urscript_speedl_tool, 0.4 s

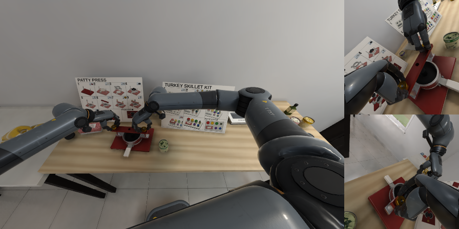R -155 519 362, 1 100 0, -97 1 -25, 26, tips 17 25 123, 25 66 124, 6 68 124, -14 42 56. L -325 518 377, 2 100 1, -57 1 -82, 21, tips 17 -29 123, 25 -66 125, 6 -65 124, -14 -43 56. Base. Camera 645, 0 74 67, 100 0 0

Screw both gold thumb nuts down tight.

speedl(in_tool([0.001, -0.001, 0.001, 0.00, 0.00, 0.00]), a=5) # right
rq_move(181) # right
set_thumb([0.000, 0.000, 0.000]) # right
set_index([0.001, 0.003, -0.001]) # right
set_middle([0.000, -0.002, 0.000]) # right
set_ring([0.000, 0.000, 0.000]) # right
speedl(in_tool([0.000, 0.000, 0.000, 0.00, 0.00, 0.00]), a=5) # left
rq_move(240) # left
set_thumb([-0.002, 0.003, 0.000]) # left
set_index([0.000, 0.000, 0.000]) # left
set_middle([0.000, 0.000, 0.000]) # left
set_ring([0.000, 0.000, 0.000]) # left
set_base([0.000, 0.000, 0.000])
